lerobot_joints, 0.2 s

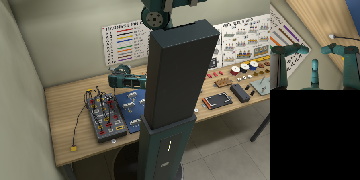R joints -54 -17 98 -69 -95 -35, 364 68 906, 70 -7 -71, -21 93 -31, 34, tips 0 -26 136, 22 13 137, -22 12 136. Torso joints 828. Base. Camera -630 386 1924, 61 -26 -75, -38 -93 2
{"j1.pos": -54.5, "j2.pos": -17.2, "j3.pos": 97.7, "j4.pos": -68.5, "j5.pos": -94.6, "j6.pos": -35.3, "grip.pos": 23, "thumb_x.pos": 0.0, "thumb_y.pos": -26.1, "thumb_z.pos": 136.4, "index_x.pos": 21.9, "index_y.pos": 12.6, "index_z.pos": 136.6, "middle_x.pos": -21.6, "middle_y.pos": 12.5, "middle_z.pos": 136.1, "t1.pos": 828.0, "forward.pos": 0.0, "left.pos": 0.0, "turn_left.pos": 0.0}

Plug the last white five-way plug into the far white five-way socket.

{"j1.pos": -50.1, "j2.pos": -12.9, "j3.pos": 93.5, "j4.pos": -70.5, "j5.pos": -84.8, "j6.pos": -51.3, "grip.pos": 23, "thumb_x.pos": 0.0, "thumb_y.pos": -26.1, "thumb_z.pos": 136.4, "index_x.pos": 21.9, "index_y.pos": 13.1, "index_z.pos": 136.8, "middle_x.pos": -22.0, "middle_y.pos": 12.3, "middle_z.pos": 136.2, "t1.pos": 828.0, "forward.pos": 0.0, "left.pos": 0.0, "turn_left.pos": 0.0}
